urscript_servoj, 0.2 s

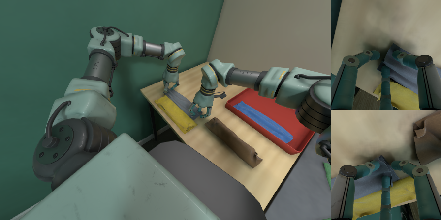R joints 101 -12 -110 71 -97 86 36, 474 146 18, 0 0 -100, -96 -29 0, 28, tips 0 -22 147, 18 10 147, -20 12 146. L joints 105 52 -118 92 -119 94 -32, 528 393 20, 4 17 -99, 73 -68 -9, 29, tips 0 23 147, 19 -11 147, -20 -12 146. Torso joints 250. Base. Camera 85 52 481, 49 41 -77, 64 -77 0
servoj([1.7584, -0.2106, -1.9260, 1.2376, -1.6983, 1.5040, 0.6329]) # right
rq_move(204) # right
set_thumb([0.000, -0.022, 0.147]) # right
set_index([0.018, 0.010, 0.147]) # right
set_middle([-0.020, 0.012, 0.146]) # right
servoj([1.8354, 0.9106, -2.0514, 1.6136, -2.0723, 1.6339, -0.5637]) # left
rq_move(202) # left
set_thumb([0.000, 0.023, 0.147]) # left
set_index([0.019, -0.011, 0.147]) # left
set_middle([-0.020, -0.012, 0.146]) # left
set_torso([0.250])
set_base([0.000, 0.000, 0.0000])

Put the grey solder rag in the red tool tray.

servoj([1.7564, -0.2170, -1.9267, 1.2254, -1.6961, 1.5069, 0.6257]) # right
rq_move(220) # right
set_thumb([0.000, -0.017, 0.147]) # right
set_index([0.013, 0.007, 0.147]) # right
set_middle([-0.016, 0.010, 0.146]) # right
servoj([1.8338, 0.9089, -2.0507, 1.6169, -2.0737, 1.6339, -0.5583]) # left
rq_move(219) # left
set_thumb([0.000, 0.018, 0.147]) # left
set_index([0.014, -0.008, 0.146]) # left
set_middle([-0.017, -0.010, 0.146]) # left
set_base([0.000, 0.000, 0.0004])
